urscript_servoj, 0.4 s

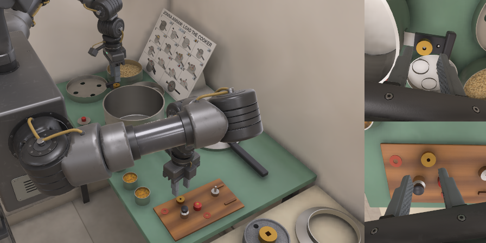R joints 102 20 -125 120 -58 -5 -100, 429 -174 86, 0 0 -100, 97 25 0, 38. L joints 113 53 -121 116 -73 7 147, 459 376 178, 0 0 -100, 5 100 0, 36. Torso joints 747. Base. Camera -13 -851 988, 42 66 -62, 85 -52 3
servoj([1.7791, 0.3559, -2.1894, 2.0874, -1.0051, -0.0821, -1.7469]) # right
rq_move(167) # right
servoj([1.9738, 0.9239, -2.1064, 2.0226, -1.2765, 0.1258, 2.5705]) # left
rq_move(170) # left
set_torso([0.747])
set_base([0.000, 0.000, 0.0000])

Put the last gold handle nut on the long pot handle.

servoj([1.7094, 0.3425, -2.1714, 2.0327, -1.0146, -0.1192, -2.1317]) # right
servoj([1.9737, 0.9246, -2.1067, 2.0227, -1.2764, 0.1258, 2.5693]) # left
set_base([0.000, 0.000, -0.0001])
